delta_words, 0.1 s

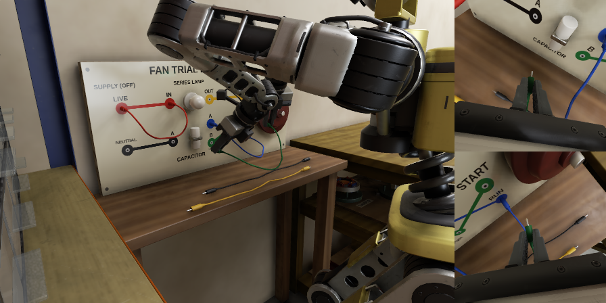R 131 174 939, -9 91 41, 98 0 21, 11. L -35 214 787, -58 72 38, 55 0 84, 11. Base. Camera 329, -1 28 96, 100 3 0

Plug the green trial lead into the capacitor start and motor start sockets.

R left 4 up 6 away 21 ccw 10 close 11 L right 2 down 7 away 39 cw 8 close 10
